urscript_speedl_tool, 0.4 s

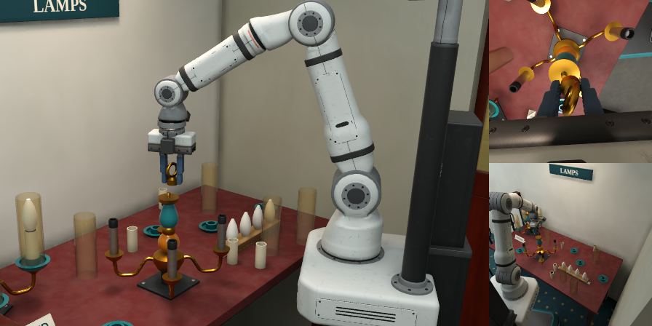R -163 506 1442, 1 100 0, 98 -1 -18, 28. Camera 809, 1 30 95, 100 -4 0

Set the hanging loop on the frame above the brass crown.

speedl(in_tool([-0.003, -0.023, 0.047, 0.00, 0.00, 0.00]), a=5)
rq_move(202)
